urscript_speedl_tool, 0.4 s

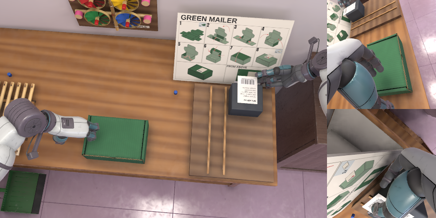R 372 1181 533, -98 21 0, 21 98 0, 23, tips 22 28 153, 23 88 154, 9 54 93. L -301 1079 266, -18 98 -2, -95 -18 -23, 72, tips 21 -12 154, 30 -104 155, 6 -104 155. Base. Camera 2100, 0 95 32, 100 0 0

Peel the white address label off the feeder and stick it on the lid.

speedl(in_tool([-0.001, 0.000, 0.043, 0.17, -0.01, 0.01]), a=5) # right
rq_move(206) # right
set_thumb([0.000, 0.000, 0.000]) # right
set_index([0.000, 0.000, 0.000]) # right
set_middle([0.000, 0.000, 0.000]) # right
speedl(in_tool([0.000, 0.000, 0.000, 0.00, 0.00, 0.00]), a=5) # left
rq_move(101) # left
set_thumb([0.000, 0.000, 0.000]) # left
set_index([0.000, 0.000, 0.000]) # left
set_middle([0.000, 0.000, 0.000]) # left
set_base([0.000, 0.000, 0.000])
